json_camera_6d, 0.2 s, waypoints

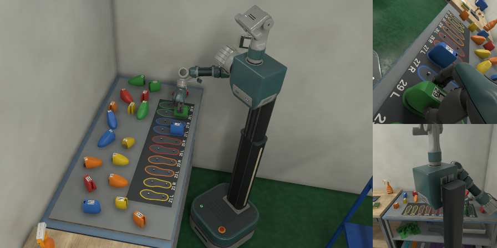R -33 -93 2223, -8 74 67, -16 65 -74, 36, tips 16 21 124, 23 71 125, 6 72 125, -10 43 55, -22 42 51. Base. Camera 1519, 7 -73 -68
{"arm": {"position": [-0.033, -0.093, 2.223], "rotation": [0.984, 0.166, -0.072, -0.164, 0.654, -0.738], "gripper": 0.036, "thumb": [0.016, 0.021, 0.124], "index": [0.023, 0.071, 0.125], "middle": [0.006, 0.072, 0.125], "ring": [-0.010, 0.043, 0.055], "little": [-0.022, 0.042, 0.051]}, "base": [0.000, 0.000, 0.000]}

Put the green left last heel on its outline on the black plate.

{"arm": {"position": [-0.033, -0.090, 2.227], "rotation": [0.984, 0.166, -0.072, -0.164, 0.655, -0.738], "gripper": 0.021, "thumb": [0.018, 0.056, 0.112], "index": [0.021, 0.051, 0.119], "middle": [0.006, 0.057, 0.119], "ring": [-0.010, 0.044, 0.055], "little": [-0.022, 0.042, 0.051]}, "base": [0.000, 0.000, 0.000]}
